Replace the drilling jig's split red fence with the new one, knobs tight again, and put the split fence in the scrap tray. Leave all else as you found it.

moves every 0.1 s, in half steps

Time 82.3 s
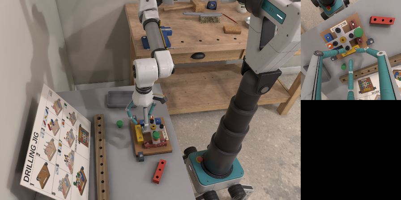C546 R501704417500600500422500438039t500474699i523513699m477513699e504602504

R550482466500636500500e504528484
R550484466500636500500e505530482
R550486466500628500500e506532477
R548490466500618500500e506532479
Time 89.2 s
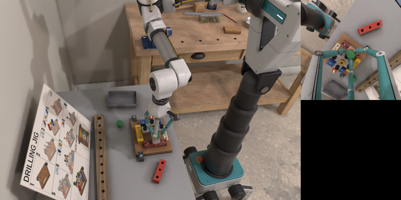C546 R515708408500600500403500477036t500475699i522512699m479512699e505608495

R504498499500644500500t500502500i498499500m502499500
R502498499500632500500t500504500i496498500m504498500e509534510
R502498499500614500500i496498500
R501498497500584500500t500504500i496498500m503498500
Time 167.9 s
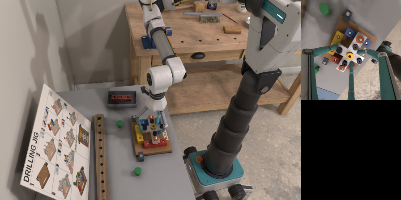C546 R513716423501600500598499519060t500444698i519516697m477516698e507612508

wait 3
R504500499t500525498i490486496m509488497
Rt500501500i500500501m500500501
Rt500499500i501500500m499500500
Rt500499500i502500500m498500500
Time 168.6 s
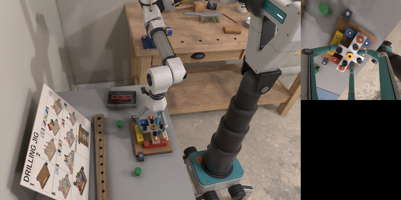C546 R513716423500600500598500518063t500442698i520518698m476518699e507612508

R502488499t500499500m498500500
R502474499t500499500i503501500m497501500
R501454497501498502500t500493501i515505501m486506501e493470504
R500444494t500501501i504496502m498498501e490460503
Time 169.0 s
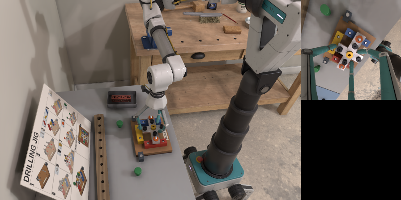C546 R513713423500600500598500519072t500439699i525519698m471519699e506610509

R494448473500490500500t500502501e490466482
R486466448500480500500t500501500i493494500m509493500
R474490416500464500500i496497500m504497500
R466510391500452500500i497498500m504498500
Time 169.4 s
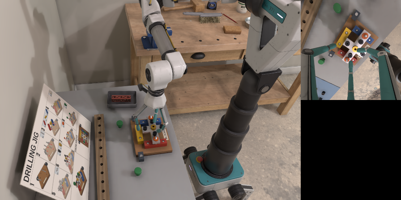C546 R510706415500600500595500530067t500439699i524514699m474515699e505605502

R462526378500444500500t500507500i494497499m506497499
R463534373500440500500t500519499i482490494m519489494
R464540377500436500500t500504500i501501500m501499500
R466540383499436503500t500502500i506503502
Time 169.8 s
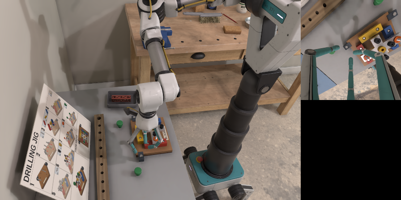C546 R503712393501600501579499562039t500452699i513507696m487508696e506608479

R469538401499440503500t500503500
R475532420499446503500t500512500
R483522445499458503500t500512500
R489512464499470503500t500512500
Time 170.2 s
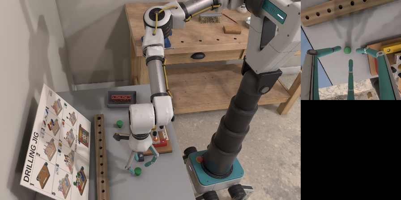C546 R498719377500600501553499585049t500459699i522513700m478513699e512612462

R497506482t500512500
R500502492498494501500t500512500
Rt500507499i488493497m512494497
R502498499t500501500i501500500m500501500
